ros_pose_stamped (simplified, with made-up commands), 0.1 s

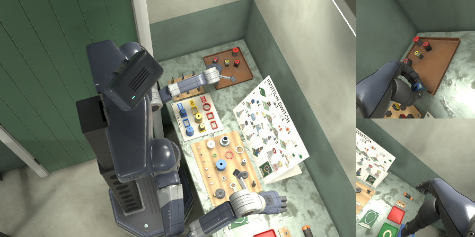R 382 -446 444, 0 0 -100, 100 0 0, 96, tips 15 -12 123, 21 106 124, 4 106 125, -13 107 122, -28 104 102. L 489 296 74, 0 0 -100, -50 -86 0, 14, tips 15 -30 124, 24 -60 125, 5 -59 125, -10 -40 59, -21 -39 53. Base. Camera 23 -690 1838, 11 42 -90, 96 -29 -2
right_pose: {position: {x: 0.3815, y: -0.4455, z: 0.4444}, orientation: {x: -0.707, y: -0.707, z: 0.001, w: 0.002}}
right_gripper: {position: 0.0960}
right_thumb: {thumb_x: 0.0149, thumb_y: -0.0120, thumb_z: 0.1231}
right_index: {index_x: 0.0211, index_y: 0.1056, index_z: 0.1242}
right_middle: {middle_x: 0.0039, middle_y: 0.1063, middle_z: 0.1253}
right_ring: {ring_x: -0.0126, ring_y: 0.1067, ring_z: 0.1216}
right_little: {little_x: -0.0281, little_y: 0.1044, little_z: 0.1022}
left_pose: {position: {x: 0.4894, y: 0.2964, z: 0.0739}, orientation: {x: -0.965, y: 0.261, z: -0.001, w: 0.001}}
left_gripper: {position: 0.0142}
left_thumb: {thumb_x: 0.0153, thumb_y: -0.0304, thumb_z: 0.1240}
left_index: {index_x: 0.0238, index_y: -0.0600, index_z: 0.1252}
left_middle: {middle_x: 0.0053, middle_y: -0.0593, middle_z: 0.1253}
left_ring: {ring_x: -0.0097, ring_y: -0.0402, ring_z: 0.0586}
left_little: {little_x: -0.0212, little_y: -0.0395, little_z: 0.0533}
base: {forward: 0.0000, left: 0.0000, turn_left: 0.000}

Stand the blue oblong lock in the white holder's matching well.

right_pose: {position: {x: 0.3806, y: -0.4456, z: 0.4447}, orientation: {x: -0.707, y: -0.707, z: 0.000, w: 0.001}}
left_pose: {position: {x: 0.4453, y: 0.2630, z: 0.0897}, orientation: {x: -0.938, y: 0.348, z: 0.000, w: 0.001}}
left_gripper: {position: 0.0000}
left_thumb: {thumb_x: 0.0183, thumb_y: -0.0572, thumb_z: 0.1139}
left_index: {index_x: 0.0215, index_y: -0.0465, index_z: 0.1203}
left_middle: {middle_x: 0.0050, middle_y: -0.0459, middle_z: 0.1191}
left_ring: {ring_x: -0.0098, ring_y: -0.0410, ring_z: 0.0569}
left_little: {little_x: -0.0211, little_y: -0.0402, little_z: 0.0524}
base: {forward: 0.0000, left: -0.0001, turn_left: 0.000}
